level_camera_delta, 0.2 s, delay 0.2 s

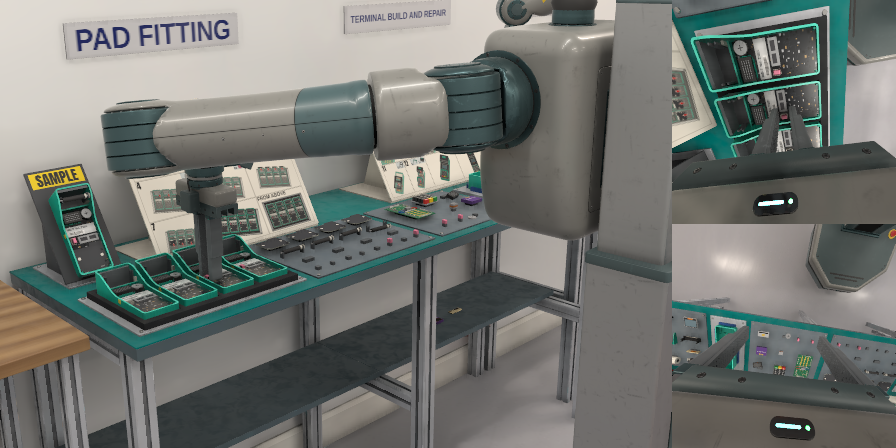R 377 357 1840, 0 100 0, -72 0 -70, 128. L -239 539 1458, 0 100 0, 68 0 -73, 20. Base. Camera 572, 0 30 96, 100 1 0

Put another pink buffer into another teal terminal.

R500500500500500500500 L500491501500500500498 B500500500
